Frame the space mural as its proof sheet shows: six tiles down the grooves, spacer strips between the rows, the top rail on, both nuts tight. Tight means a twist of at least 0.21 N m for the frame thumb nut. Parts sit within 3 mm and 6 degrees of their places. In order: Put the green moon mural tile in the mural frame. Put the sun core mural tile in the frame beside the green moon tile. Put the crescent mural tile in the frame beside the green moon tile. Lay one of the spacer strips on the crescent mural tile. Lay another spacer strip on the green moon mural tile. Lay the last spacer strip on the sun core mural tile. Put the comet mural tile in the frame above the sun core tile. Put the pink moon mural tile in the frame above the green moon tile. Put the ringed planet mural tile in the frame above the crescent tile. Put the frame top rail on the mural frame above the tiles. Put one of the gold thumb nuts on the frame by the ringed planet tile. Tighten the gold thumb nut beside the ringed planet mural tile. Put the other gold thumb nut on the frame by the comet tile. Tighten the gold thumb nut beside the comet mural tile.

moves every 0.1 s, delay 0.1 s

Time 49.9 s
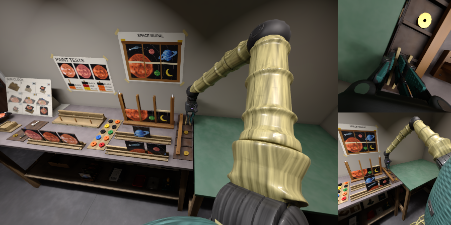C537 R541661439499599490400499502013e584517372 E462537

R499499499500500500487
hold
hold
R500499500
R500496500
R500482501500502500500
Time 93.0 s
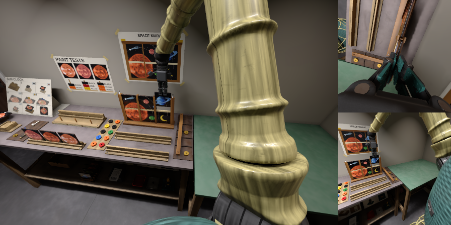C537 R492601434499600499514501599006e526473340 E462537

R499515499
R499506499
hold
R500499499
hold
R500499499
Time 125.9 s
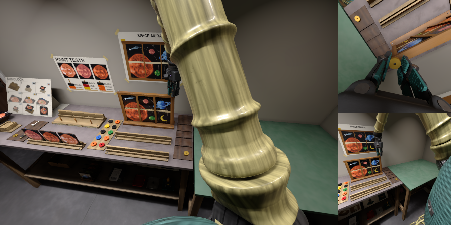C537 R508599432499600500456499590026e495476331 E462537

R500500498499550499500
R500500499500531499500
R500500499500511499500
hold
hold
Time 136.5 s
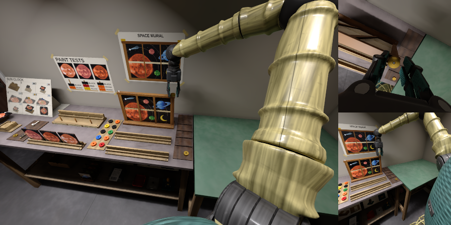C537 R508599431500600500598500520040e592499355 E462537

R499500500500470500500
hold
hold
R499498498500500500481
R500499499
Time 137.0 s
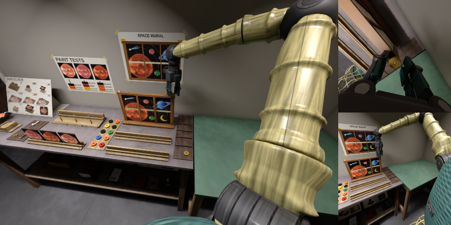C537 R508599431500600500589500545040e595503357 E462537

hold
hold
R500500500500504500500
R500500500500523500500
R500500500500542500490e483481493
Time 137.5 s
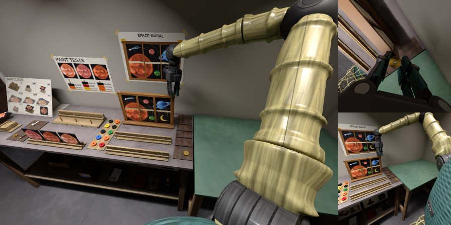C537 R508599431500600500595500532028e594501356 E462537

R500500500500551499500
R500500500500553499500
R501500500500553499500
R502500500500553499500e470475489
R502500500500554499500
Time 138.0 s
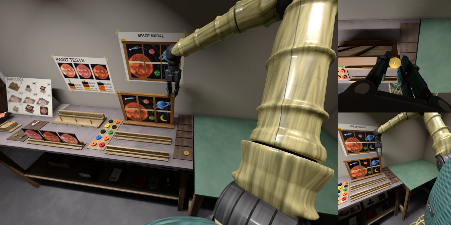C537 R507599431499600500579501439027e580488351 E462537

R502500499500553499500
R502500498500553499500
R501500498499553499500
R502500498499553499504
R502500498499553499500
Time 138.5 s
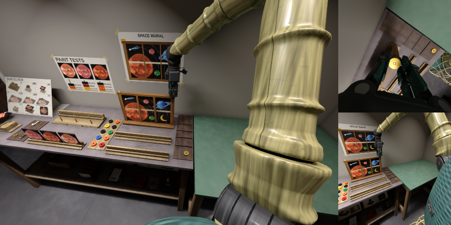C537 R507599432499600500492500400026e560476344 E462537

R502500498499554499500
R501500498499553498500
R501500498499553498500
R501500497499553499500
R501500497500553499500
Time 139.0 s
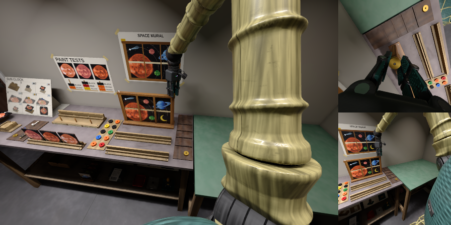C537 R508599432499600500411499454027e535470337 E462537

R501500497499553499500
R501500498499553499500
R501500498499554499500
R501500498499553498500
R500500498499553498500
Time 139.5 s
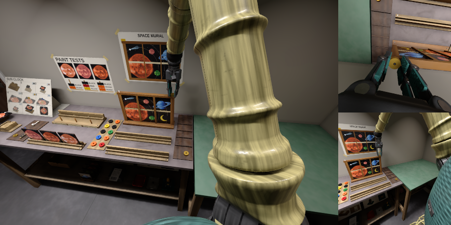C537 R508599432499600501413499549026e510472333 E462537

R500500498499553499500
R500500498499553499500
R500500498499554499500
R500500499499549499500
R500500499499530499500
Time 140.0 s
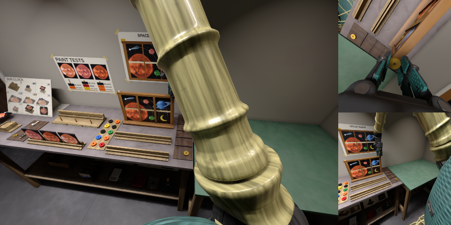C537 R508599432499600501484499599026e491478330 E462537

R500500499499511499500
hold
hold
R500500499500500499513
hold
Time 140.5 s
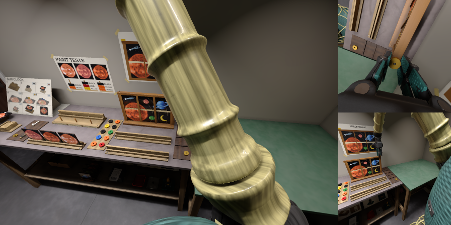C537 R508599432500600500502500600027e485481330 E462537

R500500499
hold
R500500500500496500500
R500499500500478500500
R500499499500458500500
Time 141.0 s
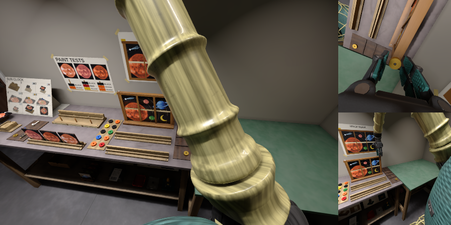C537 R508599432501600500495500600040e485481330 E462537

R501499499500449501500
R500500499500448501500
R499500500500448500500
R499499500500448500500
R500499499500448500500
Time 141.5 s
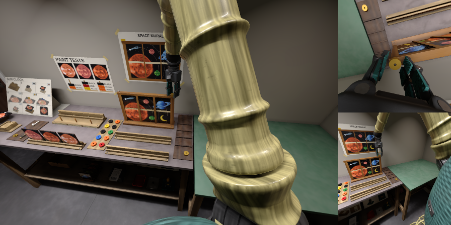C537 R508599432500600500415500553040e506473332 E462537

R501499499500448500500
R500500499500448500500
R499500500500449500500
R499500500500448500500
R500499499500447500500
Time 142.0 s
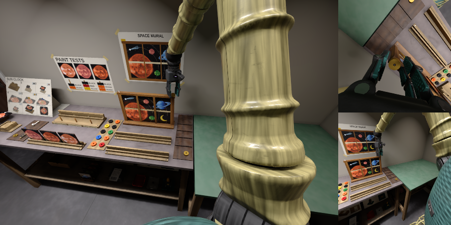C537 R508599432501600500414501449040e536471338 E462537

R500499499500448500500
R500500499500449500500
R500500500500448500500
R500500500499448500500
R500500499499448500500
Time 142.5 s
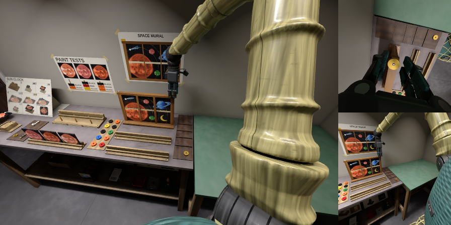C537 R508599432501600500497500400040e560476344 E462537

R500500499500448500500
R499499499500448500500
R499499499500448500500
R500500500500448500500e537527513
R500500500500448500500
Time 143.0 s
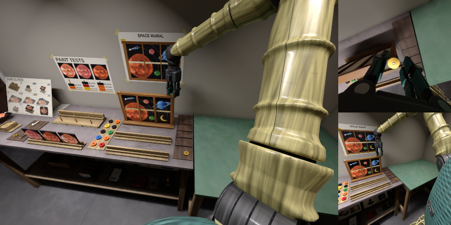C537 R508599431501600500582500443040e581488351 E462537

R500500499500448500500
R500500499499448500500
R499500499499448500500
R499500499500451500500
R500500499500471500500
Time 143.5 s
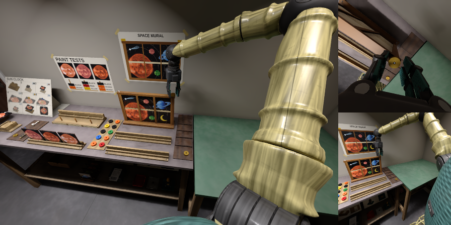C537 R508599431500600500593500537040e594502356 E462537

R500499499500490500500
hold
R499499499500501500478
hold
R500500500500500500500
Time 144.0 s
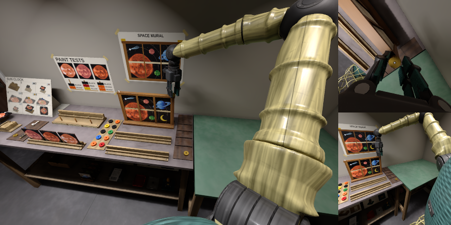C537 R508599431500600500589500545028e595503357 E462537

R500500500
R500500500500504500500e501501501
R500500500500523500500e494492497
R500500500500542500500
R500500500500551499500
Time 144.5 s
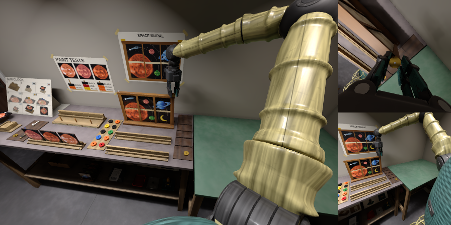C537 R508599431499600500599501514027e592499356 E462537

R501500500500553499500
R501500500500553499500e473474489
R502500500500552499500
R502500500500553499500
R502500499500554499500
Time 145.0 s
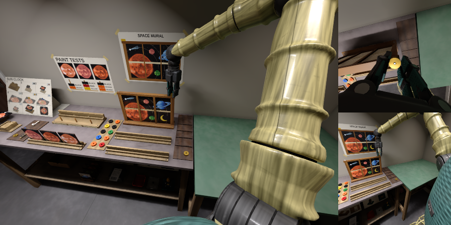C537 R507599431499600500573501431027e581489351 E462537

R501500498500553499500
R502500498499553498500
R502500498499553498500
R502500498499553499500
R502500498500554499500e457486488
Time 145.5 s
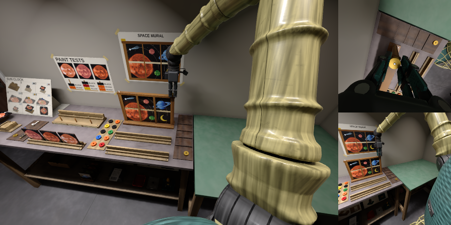C537 R508599432499600500472500404026e556475343 E462537

R501500498499553498500
R501500498499553499500
R501500497499553499500
R501500497499553499500
R501500497499553499500
